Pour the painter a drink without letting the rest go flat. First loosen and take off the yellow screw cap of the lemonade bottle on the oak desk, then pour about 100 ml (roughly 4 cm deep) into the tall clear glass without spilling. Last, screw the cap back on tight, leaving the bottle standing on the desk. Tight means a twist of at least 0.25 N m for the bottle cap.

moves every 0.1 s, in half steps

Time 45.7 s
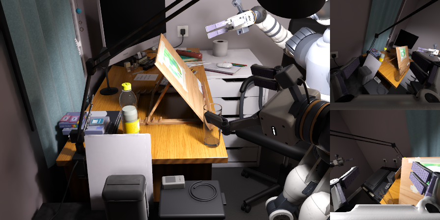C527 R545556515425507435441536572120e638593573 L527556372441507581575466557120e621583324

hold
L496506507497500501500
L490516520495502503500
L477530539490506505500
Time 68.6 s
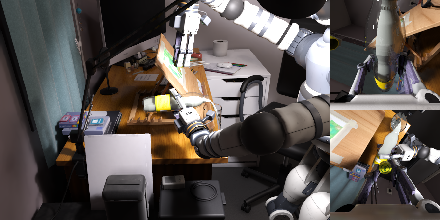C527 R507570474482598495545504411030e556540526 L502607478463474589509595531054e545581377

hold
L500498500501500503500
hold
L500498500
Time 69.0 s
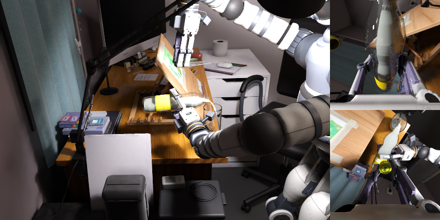C527 R507571474482598495545504411030e556540526 L502607478464473589508594532054e545582378

L500496500499500502500
hold
hold
hold
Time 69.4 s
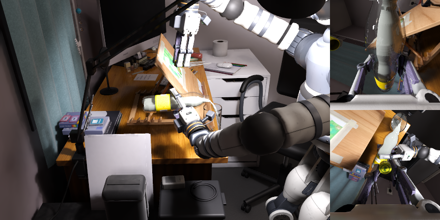C527 R507570474482598495545504411030e556540526 L502607478464473589507595532054e545581377

L500496500499500502500
hold
hold
hold
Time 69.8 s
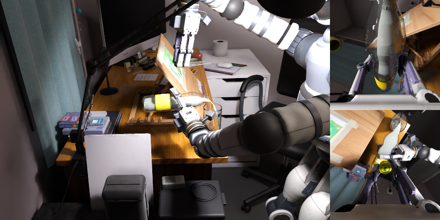C527 R507570474482598495545504411030e556540526 L502607478464473589507595531054e545581377

L500498500501500503500
hold
hold
L501496503499500502500
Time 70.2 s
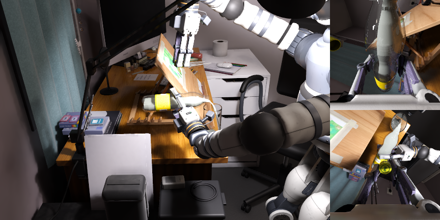C527 R507571474482598495545504411030e556540526 L502607478464472589506595532054e545582378

hold
hold
L500498500
L500498500499500502500
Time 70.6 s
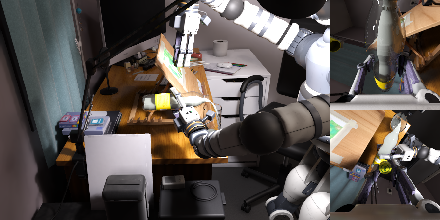C527 R507571474482598495545504411030e556540526 L502606478464472589505595532054e545581378

hold
hold
L500502500501500496500
L500508500501500490500
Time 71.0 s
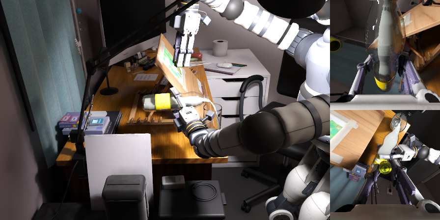C527 R507570474482598495545504411030e556540526 L502607478464472589506595532054e545581378

L500516500499500483500
L498520499499500477500
L500522500500500473500
L502520501499500470500e504502489
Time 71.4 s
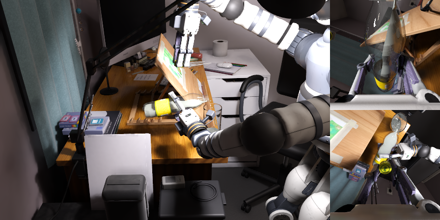C527 R507570474482598495545504411030e556540526 L502611478460479589522592532054e545582377

L503516499499500468500
L503512499499500468500
L504510501500500466500
L504512501499500464500
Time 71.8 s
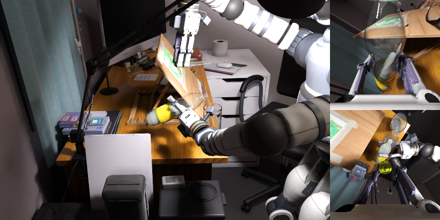C527 R507571474482598495545504411030e556540526 L502614478456490589543585531054e546581375

L503510499499500464500
L503510499499500464500
L504508501501500463500
L504506501501500463500
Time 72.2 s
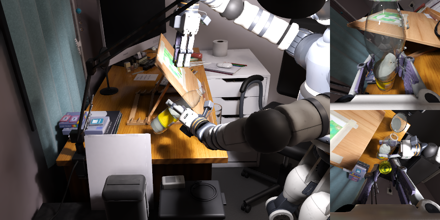C527 R507570474482598495545504411030e556540526 L503616478455502589564570530054e546577373

L503504499501496463500
L497498495501494465500
L493494496502490465500
L491492495504486466500
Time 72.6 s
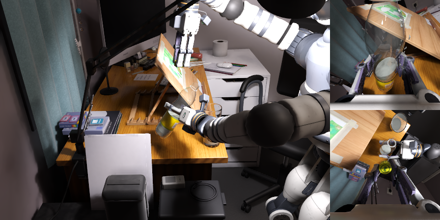C527 R507570474482598495545504411030e556540526 L502616477453513587578551535054e546573372

L489490495504484466500
L489490495504484468500
L489488495503486471500
L489490495501486475500
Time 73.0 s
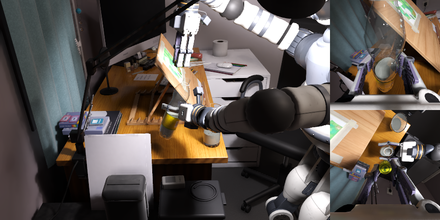C527 R507571474482598495545504411030e556540526 L500614476448523582584532544054e546566373

L489490495502488482500
L493492496503490484500
L495492496502492486500
L495494496500492485500
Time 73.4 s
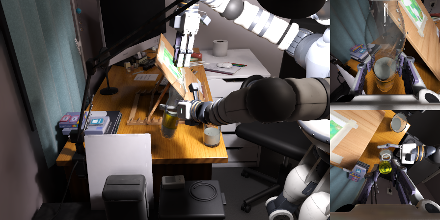C527 R507571474482598495545504411030e556540526 L499613475445528579584522550054e546561375

L494492498502492488500
L494494498501494490500
hold
hold
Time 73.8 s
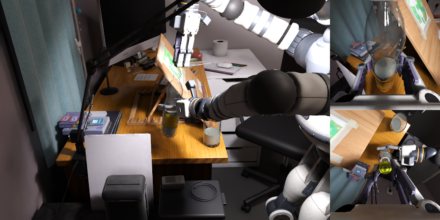C527 R507570474482598495545504411030e556540526 L498612475444531577583517553054e546558376

L500500500500498500500
hold
hold
hold
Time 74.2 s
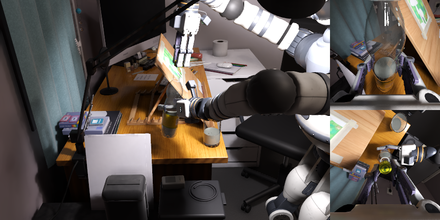C527 R507570474482598495545504411030e556540526 L498612475444531577583517554054e546558376

hold
hold
hold
R500504500499500504500 L501498498
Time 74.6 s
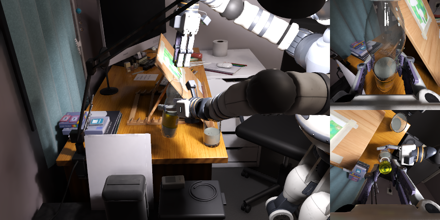C527 R507571474482598495545504411030e556540526 L498612475444531577583517554054e546558376

R502508501495498509500
R503516503491498516500
R505518506490498520500
R505520506489498522500
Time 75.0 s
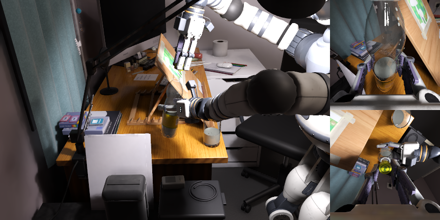C527 R507574475471595490545505411030e557542533 L498612475444531577583517554054e546558376

R503518503490498518500
R502518501493498510500
R498516499497500503500
R498514499
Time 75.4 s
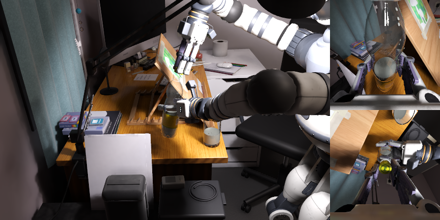C527 R507577475465593486546504411030e559545539 L498612475444531577583517554054e546558376

R496510499
R494506498
R493502496
R491500495504500495500
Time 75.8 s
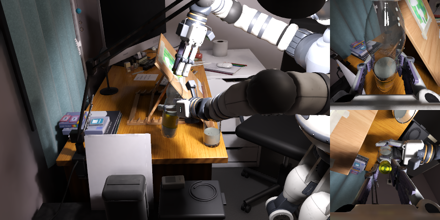C527 R506578475465593486546504411030e558546538 L498612475444531577583517554054e546558376

R493500496508500488500 L502498501
R493502496509502484500
R497504497510502482500
R498504499510502482500
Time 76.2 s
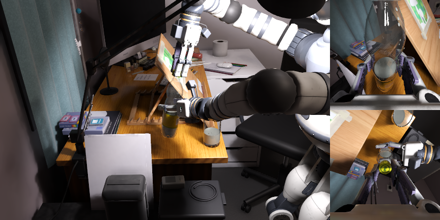C527 R505579474475596491545504411030e556545532 L498612475444531577583517554054e546558376

R498506499509500484500
R500506500
R502508501503500497500
L500498500
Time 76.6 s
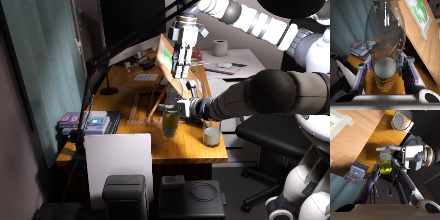C527 R505580474482598496546504411030e554544528 L498612475444531577583517554054e546558376

R500504500
hold
hold
hold
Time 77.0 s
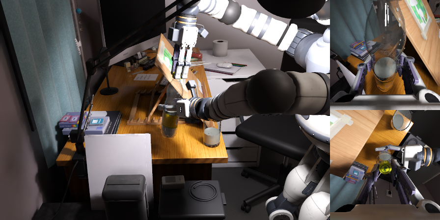C527 R505580474482598495546504411030e554545528 L498612475444531577583517554054e546558376

R499500502494542498500
R499502502487584496500
R499502502483608495500
R502502501483610495500
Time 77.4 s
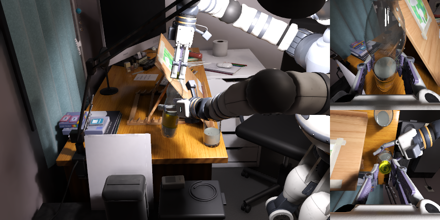C527 R505580474482598495494494400030e555544528 L498612475444531577583517554054e546558376

R502502501483612495500
R500502500483610495500
R499500502481610494500
R499502502481610494500
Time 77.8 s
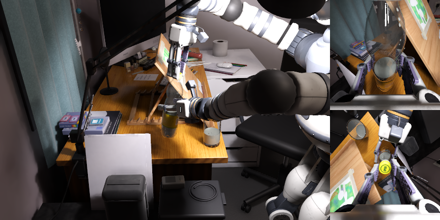C527 R505580474482598495428483433030e556542528 L498612475444531577583517554054e546558376

R501502503481612494500
R500502500483610495500
R500500500483612495500
R500502500483610495500
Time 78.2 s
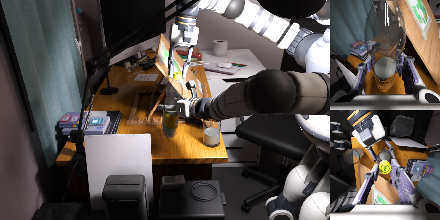C527 R505580474482598496402482503030e557539528 L498612475444531577583516554054e546558376

R500502500480610496500e502496501
R500502500480610496500
R500502500481610494500
R500500500481608494500
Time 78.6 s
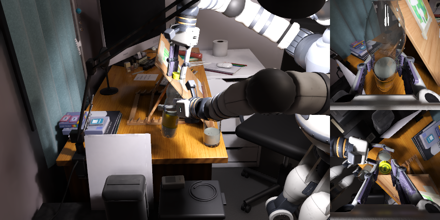C527 R505581474482598495431491571030e557538528 L498612475444532577583517554054e546558376

R500500500480610496500
R500502500480610496500
R500502500480610496500
R499502502480610496500
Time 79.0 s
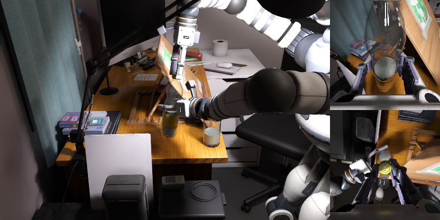C527 R505581474482598496498504600030e559535527 L498612475444532576583517554054e546558376

R499500502480610496500
R499500502480610496500
R498500499480610496500
R498502499482610497500
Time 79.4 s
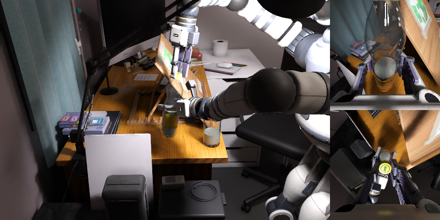C527 R505581474483598495567515573030e560533526 L498612475444531577583517554054e546557376

R499502502482610497500
R499502502482610497500
R499502502480610496500
R499502502483604495513
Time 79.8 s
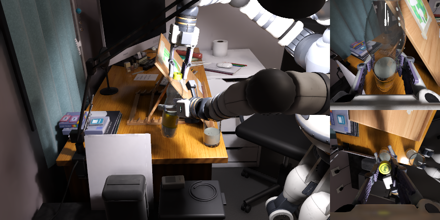C527 R505581474482598495598518506030e562529525 L498612475444531577583517554054e546558376

R499502502490570497500
hold
R500500500
R501498498501492503500
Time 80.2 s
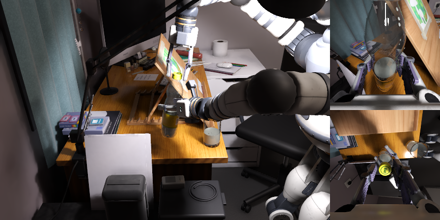C527 R505581474482598496597517485043e563528524 L498612475444531577583517554054e546558376

R500498500508456502500e493512508
R500500500515414505500
R500500500520390504500
R500500500522384505500
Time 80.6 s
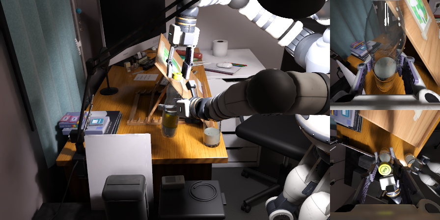C527 R505581474482598496589518541043e561531525 L498612475444531577583517554054e546558376

R500500500522382505500
R500500500521384507500
R500502500519384506500
R502500501522384505500
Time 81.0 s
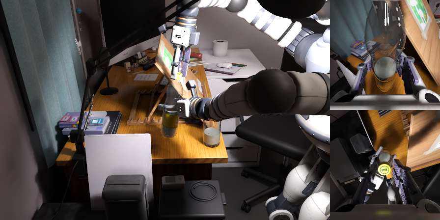C527 R505581474482598495531510595043e560534527 L498612475444531577583517554054e546558376

R503500499522384505500
R501500498522384505500
R500500500522384505500
R500500500519392506500
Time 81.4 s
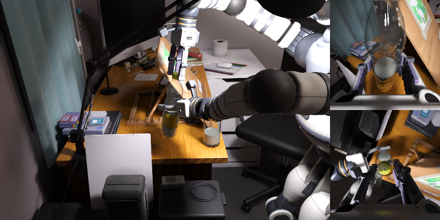C527 R505581474482598496454495589043e558536527 L498612475444531577583517554054e546558376

R500500500511428504500
hold
R500500500502494501500
R500500500500500500479
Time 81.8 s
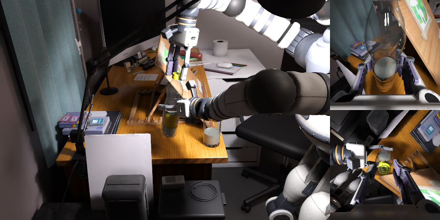C527 R505581474482598496436492576043e558537527 L498612475444531577583517554054e546558376

hold
R500500500
hold
hold
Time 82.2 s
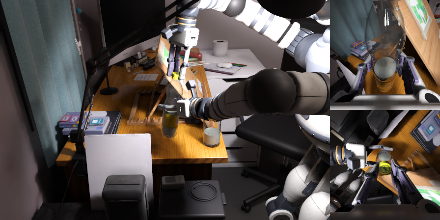C527 R505581474482598495436492576030e558537527 L498612475444531577583517554054e546558376

hold
R500500500500506500500
R500500500492544498500
R500500500484586497500
